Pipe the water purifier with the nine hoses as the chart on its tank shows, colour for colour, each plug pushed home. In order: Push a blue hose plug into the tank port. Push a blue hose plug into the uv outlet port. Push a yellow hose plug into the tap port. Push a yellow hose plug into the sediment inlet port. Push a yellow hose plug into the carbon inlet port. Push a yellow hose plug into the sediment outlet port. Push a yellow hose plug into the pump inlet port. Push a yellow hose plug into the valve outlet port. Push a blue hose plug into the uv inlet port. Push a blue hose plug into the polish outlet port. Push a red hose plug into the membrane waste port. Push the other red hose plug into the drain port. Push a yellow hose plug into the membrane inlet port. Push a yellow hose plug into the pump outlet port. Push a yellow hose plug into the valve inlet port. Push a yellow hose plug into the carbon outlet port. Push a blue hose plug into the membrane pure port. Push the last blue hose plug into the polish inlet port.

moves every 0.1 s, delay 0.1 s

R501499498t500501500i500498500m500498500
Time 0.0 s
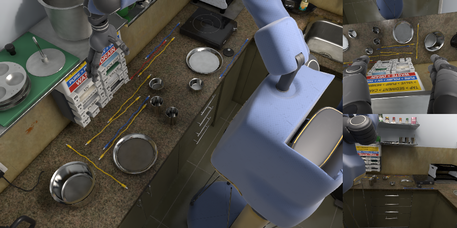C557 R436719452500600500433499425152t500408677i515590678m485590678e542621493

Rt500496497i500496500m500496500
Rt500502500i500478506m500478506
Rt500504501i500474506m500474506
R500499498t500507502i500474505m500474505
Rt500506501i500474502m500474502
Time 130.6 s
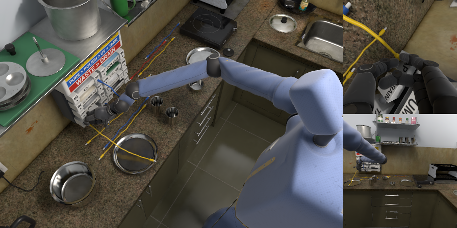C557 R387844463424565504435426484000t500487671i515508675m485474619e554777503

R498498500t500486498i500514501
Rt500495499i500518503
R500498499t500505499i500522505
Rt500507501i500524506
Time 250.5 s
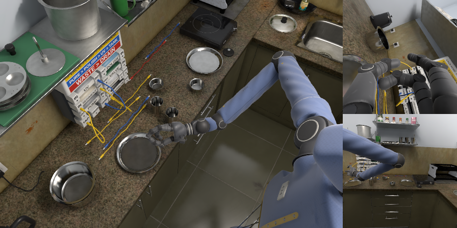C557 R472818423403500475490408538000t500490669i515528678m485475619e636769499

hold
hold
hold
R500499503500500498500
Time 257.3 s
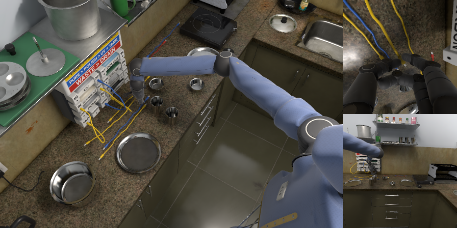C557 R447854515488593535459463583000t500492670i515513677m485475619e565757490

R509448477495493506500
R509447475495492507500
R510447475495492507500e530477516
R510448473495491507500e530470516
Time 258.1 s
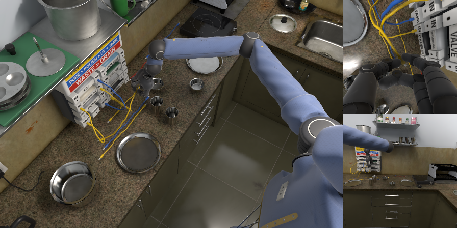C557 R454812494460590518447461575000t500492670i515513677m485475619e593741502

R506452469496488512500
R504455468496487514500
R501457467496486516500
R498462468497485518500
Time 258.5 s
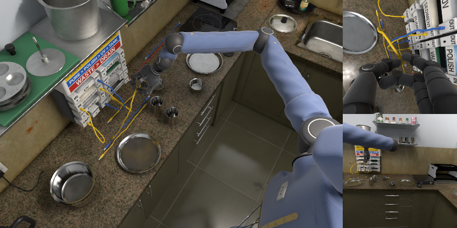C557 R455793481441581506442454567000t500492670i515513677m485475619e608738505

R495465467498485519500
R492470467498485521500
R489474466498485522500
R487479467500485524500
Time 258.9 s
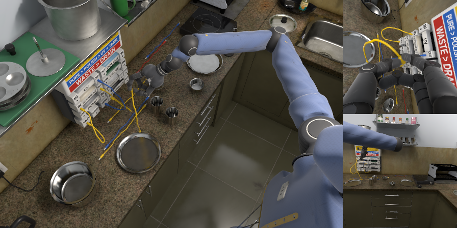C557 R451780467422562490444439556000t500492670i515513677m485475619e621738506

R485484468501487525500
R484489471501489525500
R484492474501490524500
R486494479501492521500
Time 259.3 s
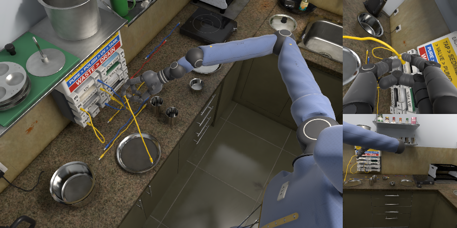C557 R444775455409535478459421546000t500492670i515513677m485475619e627744505

R489496483501495517500
R491498486501497514500
R491499487501497512500e494512498
R493500490501498510500
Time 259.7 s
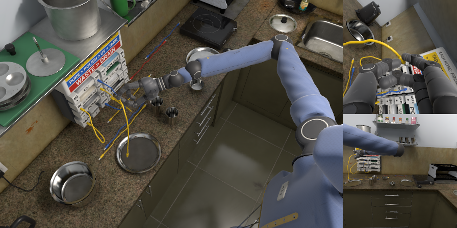C557 R440774449405517472473414542000t500492670i515513677m485475619e625750504

R495499494501499507500
R498500496
hold
R501498498500500501500
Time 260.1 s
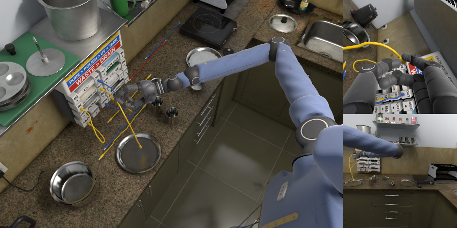C557 R438774448405511472477412541000t500492670i515513677m485475619e624752504

hold
hold
hold
hold
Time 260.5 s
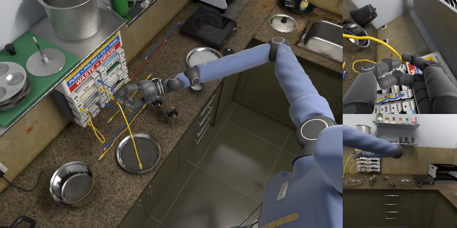C557 R438774448405511472478412541000t500492670i515513677m485475619e624752504

hold
hold
hold
hold
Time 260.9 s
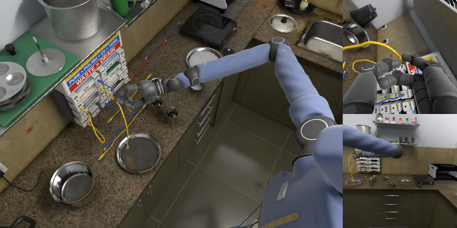C557 R438774448405511472478412541000t500492670i515513677m485475619e624752504

hold
hold
hold
hold
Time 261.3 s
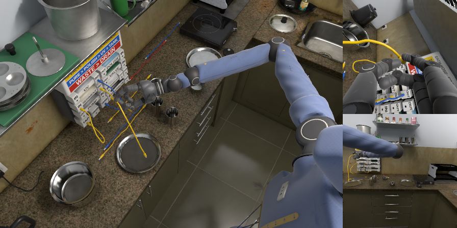C557 R438774448405511472478412541000t500492670i515513677m485475619e624752504

hold
hold
hold
hold
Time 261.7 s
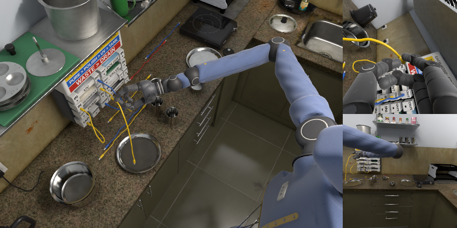C557 R438774448405511472478412541000t500492670i515513677m485475619e624752504

hold
hold
hold
hold
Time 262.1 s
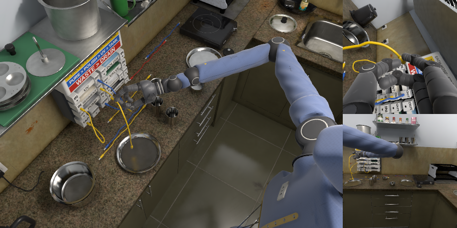C557 R438774448405511472478412541000t500492670i515513677m485475619e624752504

hold
hold
hold
hold
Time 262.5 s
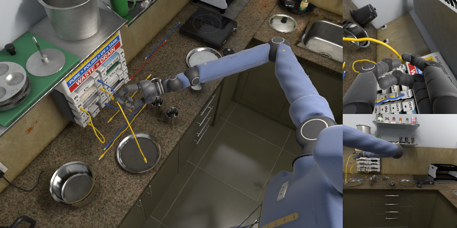C557 R438774448405511472478412541000t500492670i515513677m485475619e624752504

hold
hold
hold
hold
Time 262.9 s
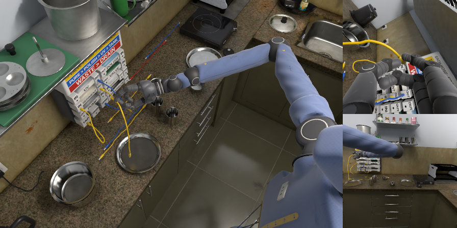C557 R438774448405511472478412541000t500492670i515513677m485475619e624752504

hold
hold
hold
hold
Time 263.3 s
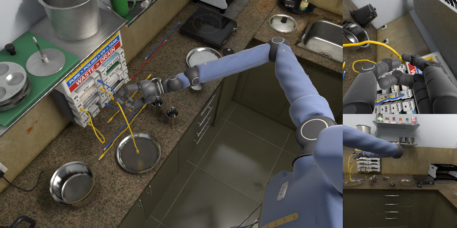C557 R438774448405511472478412541000t500492670i515513677m485475619e624752504

hold
hold
R500503499
R499508501
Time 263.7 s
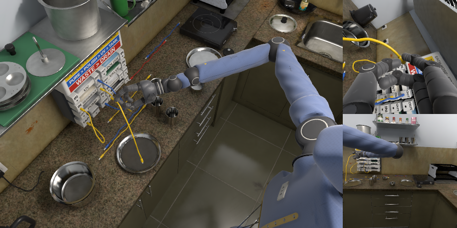C557 R438775448405511472478411541000t500492670i515513677m485475619e624752504

R498517505500499500500
R497524511
R498531521500498500500
R500531530501497500500
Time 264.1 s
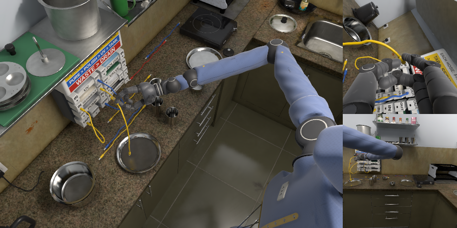C557 R437785453405511470477412541000t500492670i515513677m485475619e623755503

R503528538501496499500
R506523542501495499500
R507520545501495500500e502497501
R505520546501494500500
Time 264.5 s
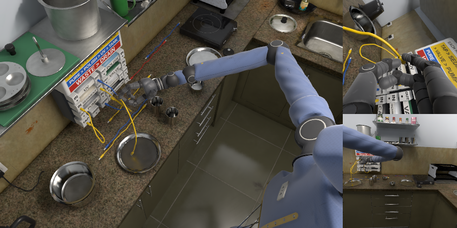C557 R438796471408512464474411538000t500492670i515513677m485475619e625755503

R501523543501494500500
R496529538500493499500
R490536530500493499500
R484539524499494500500
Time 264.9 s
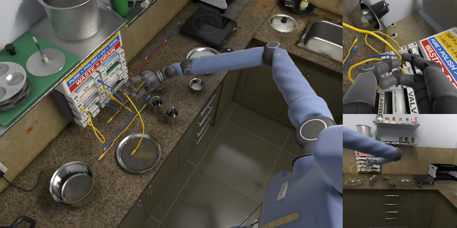C557 R437808487412512454470411535000t500492670i515513677m485475619e618760502

R478540515499494500500
R473537507499495500500
R470528500500497500500
R471521496500498500500
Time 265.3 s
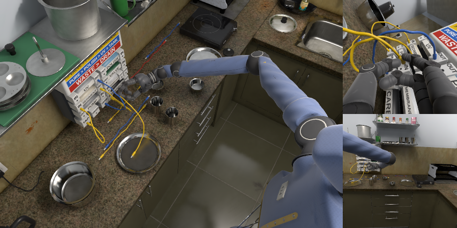C557 R426825492416511447468412534000t500492670i515513677m485475619e601771497

R475514494e463512487
R480509493
R485503494
R491502495
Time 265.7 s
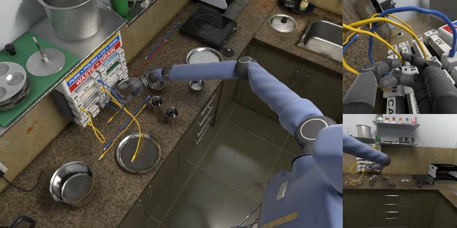C557 R417830490416511446467412533000t500492670i515513677m485475619e590774493

R496499497500500500500
hold
hold
hold
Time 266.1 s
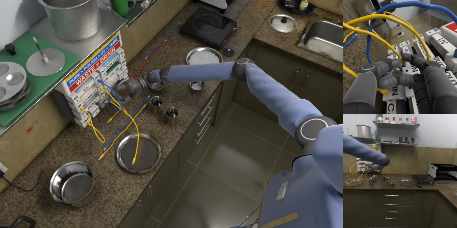C557 R416830490417510446467412533000t500492670i515513677m485475619e588775492

hold
hold
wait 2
R500497500501500499500
R499497502502500497500
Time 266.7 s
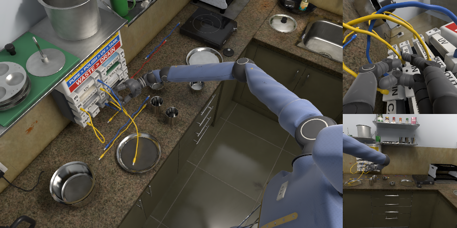C557 R416830490417511446467412533000t500492670i515513677m485475619e588774492

R496498505503500495500
R495499507503499494500
R494498507503499494500
R495498505
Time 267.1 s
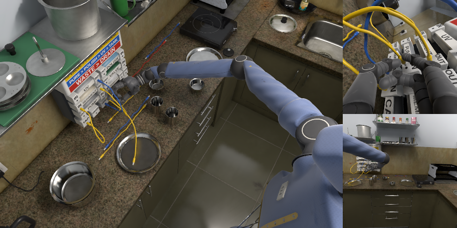C557 R413831493418519446460413529000t500492670i515513677m485475619e584769493

R496498502501500498500
R497499499
R497498498
R498499498
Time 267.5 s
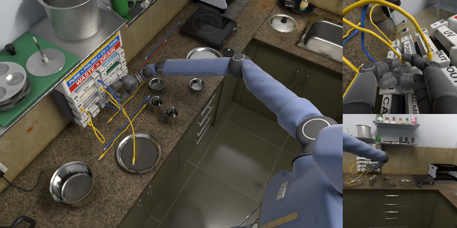C557 R412831494419521446458414529000t500492670i515513677m485475619e582768492

R498498499
R499498500
hold
hold
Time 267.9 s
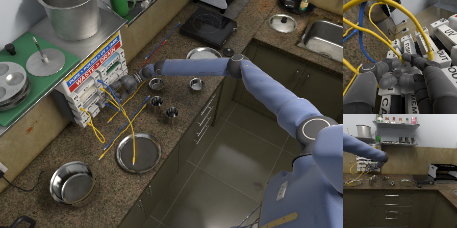C557 R411831494419521446458414529000t500492670i515513677m485475619e581768492

hold
hold
hold
hold
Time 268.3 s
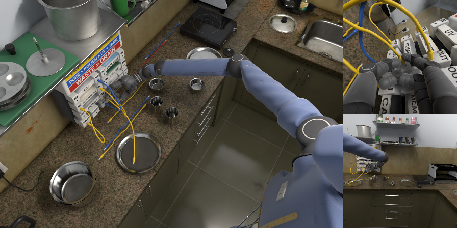C557 R411831494419521446458414529000t500492670i515513677m485475619e581768492

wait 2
R500497500
hold
R500497501501502501500
R500497501501503501500
R501497500501503501500
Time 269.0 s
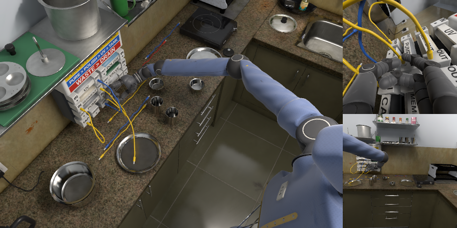C557 R411831495418521447459413529000t500492670i515513677m485475619e582769492

R500497500501503501500
R499498500502507503500
R498498500503511505500
R498497501502509504500
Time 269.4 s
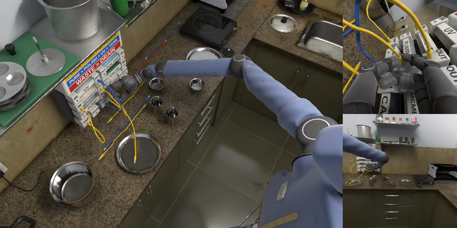C557 R410831495414520454464412530000t500492670i515512676m485475619e587771493

R497496503
R496497503
hold
hold
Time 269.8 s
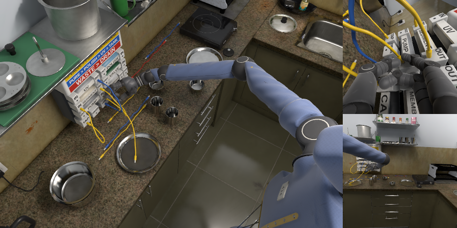C557 R409831495411518458467411530000t500491670i515512676m485475619e587772493

Rt500488500i500512500
Rt500485500i500512499
Rt500486499i500512499
Rt500494499i500512502
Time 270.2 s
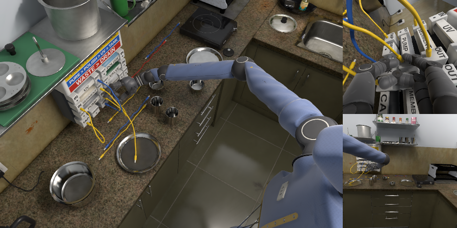C557 R409831496411518458468411531000t500480670i515520675m485475619e587772493

Rt500502500i500505503
Rt500505500i500501503
Rt500505500
Rt500503500i500498500
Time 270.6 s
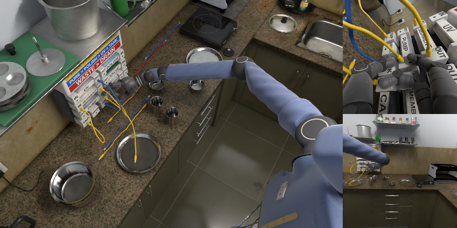C557 R409831496411518459468411531000t500480669i515527678m485475619e587772493

hold
Ri500499500
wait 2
R503498496501503502500
R505498493502506504500
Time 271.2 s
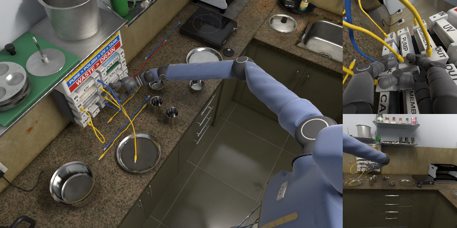C557 R409830496411518459468410531000t500482669i515525678m485475619e588773493

R509500490502509507500
R510499489502510509500
R509500490502508508500e513516496
R506498493501506506500e506511497
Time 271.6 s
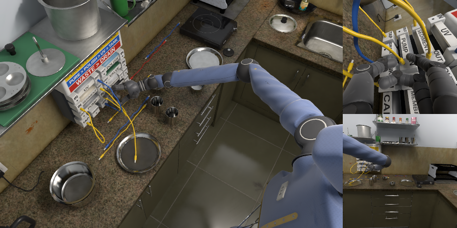C557 R412831493405510471480407531000t500482669i515525678m485475619e596778493

R503497496501503504500
hold
hold
hold
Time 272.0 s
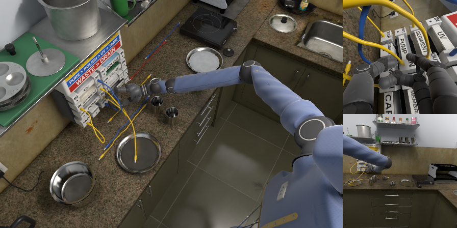C557 R413831492404507475485406531000t500482669i515525678m485475619e598779493

R501498498t500513500i500490500
Rt500515499i500479493
Ri500478492
Ri500482492
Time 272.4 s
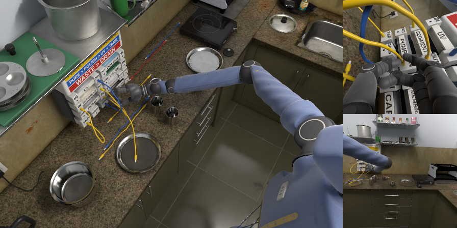C557 R413831492404507474486406531000t500493670i515512675m485475619e598780493

hold
hold
Ri500487494
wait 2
R495498502
R490498506
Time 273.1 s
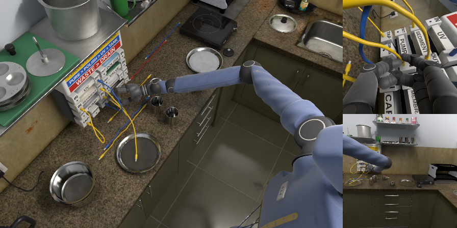C557 R413831492404507474485406531000t500493670i515511675m485475619e597780492

R487498507
R485498507500501500500t500510494
R485498507t500513493i500486494
R486498506t500516491i500484492
